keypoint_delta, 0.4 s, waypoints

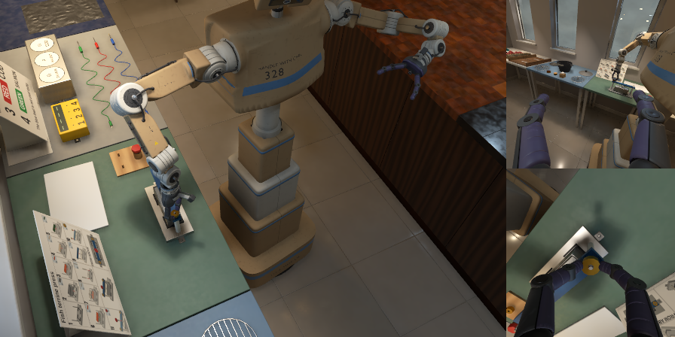R -239 1384 899, 0 100 0, -35 0 -94, 21, tips 0 -19 145, 0 19 146. L 545 1079 1263, -69 14 -71, -72 -19 66, 126, tips 0 75 146, 0 -74 147. Base. Camera 1528, 2 78 62, 100 -3 0

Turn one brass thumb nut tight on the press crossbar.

R499500500504499510497499490t500494500i500504500 L500500500500500500500500500 B500500500
